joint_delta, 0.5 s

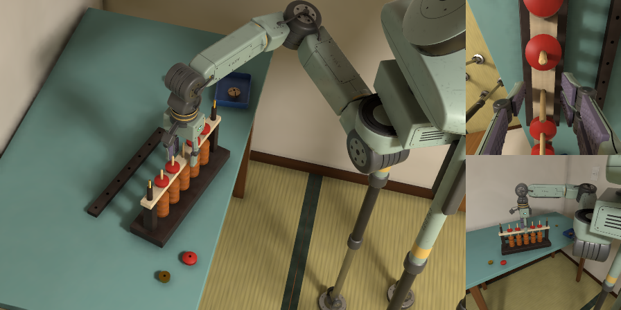R joints 76 105 -83 110 -73 91 -14, 654 -148 899, 0 0 -100, 76 -65 0, 47. Torso joints 609. Base. Camera 886 1045 2300, -19 -63 -75, -98 21 7

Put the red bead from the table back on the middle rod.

R500510515492514512496504
